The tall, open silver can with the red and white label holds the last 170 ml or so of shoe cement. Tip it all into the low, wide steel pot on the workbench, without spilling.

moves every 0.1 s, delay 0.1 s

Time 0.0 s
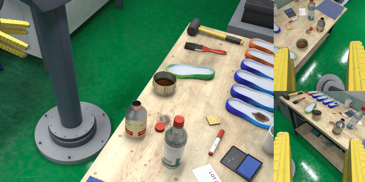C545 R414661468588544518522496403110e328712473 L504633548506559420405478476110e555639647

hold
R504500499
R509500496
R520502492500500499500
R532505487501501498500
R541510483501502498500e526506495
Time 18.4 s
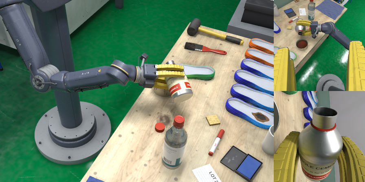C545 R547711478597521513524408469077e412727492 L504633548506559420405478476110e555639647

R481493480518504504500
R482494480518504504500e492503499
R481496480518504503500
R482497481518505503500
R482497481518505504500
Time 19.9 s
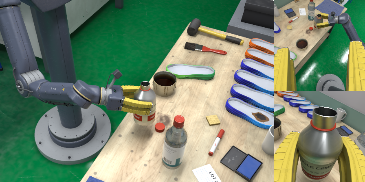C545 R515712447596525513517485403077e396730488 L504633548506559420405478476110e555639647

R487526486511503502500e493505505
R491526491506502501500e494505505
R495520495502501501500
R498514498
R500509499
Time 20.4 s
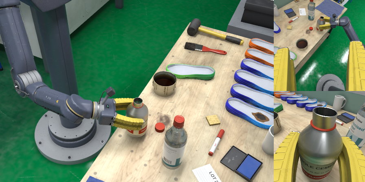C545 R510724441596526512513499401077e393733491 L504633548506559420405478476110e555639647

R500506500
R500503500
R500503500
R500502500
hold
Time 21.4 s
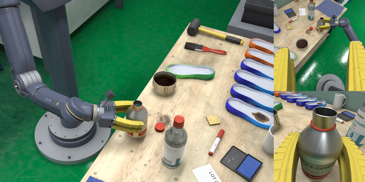C545 R509727441596525513513500401077e392734491 L504633548506559420405478476110e555639647

R501502501
hold
hold
hold
hold
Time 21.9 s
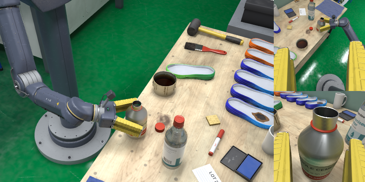C545 R510727441596526513513500401110e392733491 L504633548506559420405478476110e555639647

R497500499
R492498499
R483495497
R472491495
R462487493e471504496
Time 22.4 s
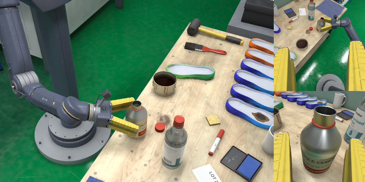C545 R505726440596526512513500401110e389734491 L504633548506559420405478476110e555639647

R457483493e468503496
R458479493
R463478494
R472481496
R482486497
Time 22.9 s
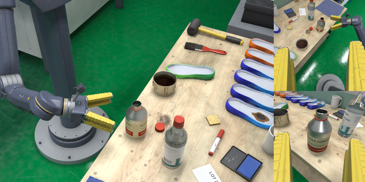C545 R484716438596526512513500401110e373734488 L504633548506559420405478476110e555639647

R490492498
hold
R500499500
hold
hold
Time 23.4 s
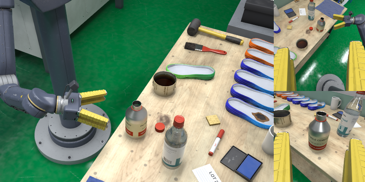C545 R480713437596526513513500401110e369733486 L504633548506559420405478476110e555639647

hold
hold
hold
hold
hold
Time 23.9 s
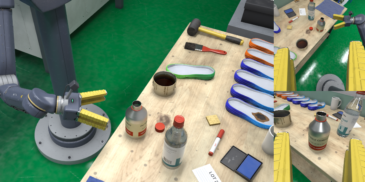C545 R480713437596526513513500401110e369733486 L504633548506559420405478476110e555639647

hold
hold
hold
hold
hold
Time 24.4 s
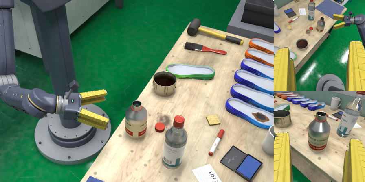C545 R480713437596526513513500401110e369733486 L504633548506559420405478476110e555639647

hold
hold
hold
hold
hold
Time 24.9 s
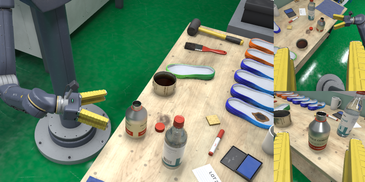C545 R480713437596526513513500401110e369733486 L504633548506559420405478476110e555639647

done
